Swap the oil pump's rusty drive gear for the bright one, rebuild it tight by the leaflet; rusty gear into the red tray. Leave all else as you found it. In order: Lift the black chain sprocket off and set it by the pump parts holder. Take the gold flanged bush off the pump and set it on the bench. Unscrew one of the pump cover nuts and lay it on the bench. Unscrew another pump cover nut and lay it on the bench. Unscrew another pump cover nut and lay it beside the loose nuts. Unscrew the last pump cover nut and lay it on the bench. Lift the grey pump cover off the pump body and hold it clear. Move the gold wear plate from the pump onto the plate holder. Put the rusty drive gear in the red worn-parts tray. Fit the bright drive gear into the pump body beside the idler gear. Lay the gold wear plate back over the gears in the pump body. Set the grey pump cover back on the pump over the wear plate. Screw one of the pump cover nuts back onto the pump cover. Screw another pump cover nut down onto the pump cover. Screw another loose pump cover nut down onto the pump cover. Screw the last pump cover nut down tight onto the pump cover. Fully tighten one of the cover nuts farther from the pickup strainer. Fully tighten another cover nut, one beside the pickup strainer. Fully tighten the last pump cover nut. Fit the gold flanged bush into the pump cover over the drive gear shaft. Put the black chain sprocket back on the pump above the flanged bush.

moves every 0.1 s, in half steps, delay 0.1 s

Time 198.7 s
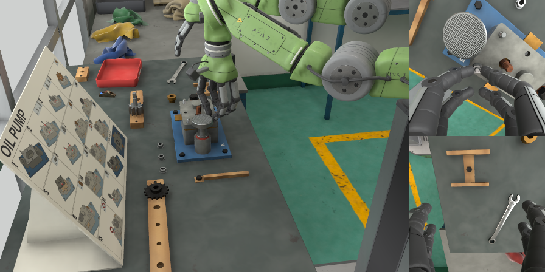C532 R497623569500600500401500487126t518426647i518574646m482574647r482425647e565579536 L508628479500600500442500582006t518511647i518489647m482490646r482510646e573587443

L507502490500558500500t500501500i500499500m500505500r500495500
L502502497500512500500t500494498i500508497m500507497r500493497
L499502504501458498500t500493497i500509496m500508496r500492496
L498502511501418498500m500508496r500492496
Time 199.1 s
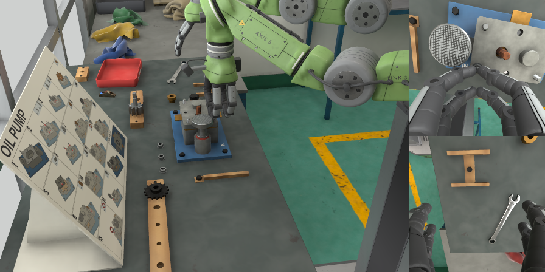C532 R497623569500600500401500487126t518426647i518574646m482574647r482425647e565579536 L509628478500600500462500593000t518506646i518492646m482494646r482506646e573589442

L495502511500398500500i500510497m500509496r500491496
L490502510500394500500t500494497i500511495m500510495r500490495e490486508
L490502508500394500500t500493497i500512495m500511495r500489495
L489502505500402500500t500492496i500513494m500511494r500489494
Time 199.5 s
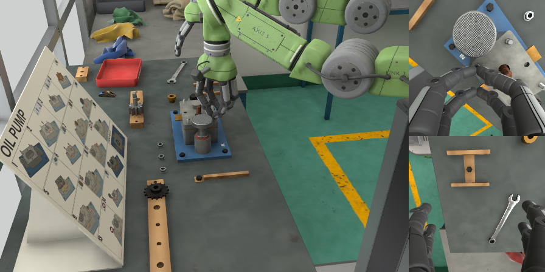C532 R497623569500600500401500487126t518426647i518574646m482574647r482425647e565579536 L507628480500600499410500543000t519506646i518492646m482494646r482506646e572585444

L493500503500438500500t500496497i500509496m500507496r500493496
L500500500502484501500t500502500i500501499m500500499r500500499
L508500496502538501500t500506501i500496501m500494501r500506501
L513500495500580500500t500506501m500494501r500506501
